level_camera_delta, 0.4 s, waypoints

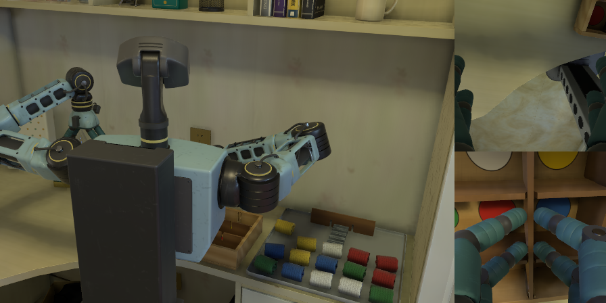R -46 738 1264, -10 99 5, -92 -11 39, 5, tips 19 -10 130, 19 11 130, -19 11 131, -19 -11 130. L -417 519 1284, 0 100 0, 97 0 -26, 112, tips 19 66 131, 19 -66 131, -19 -66 131, -19 66 131. Base. Camera 808, 1 37 93, 100 -3 0

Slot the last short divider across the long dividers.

R562465509500524501503t500498501i500501500m500502500r500498500 L500500500500500500500 B500500500
